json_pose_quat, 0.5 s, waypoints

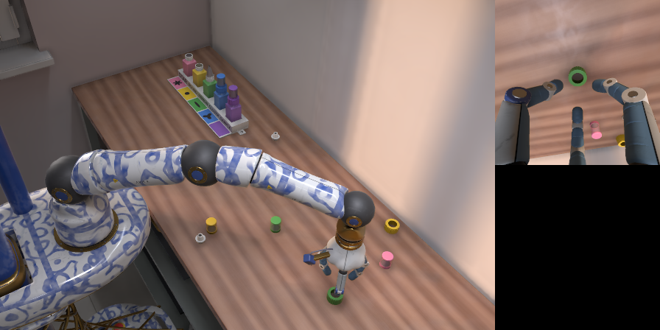R 519 -447 85, 1 2 -100, 70 71 2, 49, tips 0 -32 147, 28 16 147, -28 16 147. Base. Camera -41 -921 1110, 39 62 -69, 85 -53 1
{"arm": {"position": [0.519, -0.447, 0.085], "rotation": [0.000, -0.379, -0.925, -0.009], "gripper": 0.049, "thumb": [0.000, -0.032, 0.147], "index": [0.028, 0.016, 0.147], "middle": [-0.028, 0.016, 0.147]}, "base": [0.000, 0.000, 0.000]}

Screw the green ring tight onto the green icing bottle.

{"arm": {"position": [0.518, -0.447, 0.035], "rotation": [0.000, -0.379, -0.925, -0.008], "thumb": [0.000, -0.031, 0.147], "index": [0.027, 0.015, 0.147], "middle": [-0.027, 0.015, 0.147]}, "base": [0.000, 0.001, 0.000]}
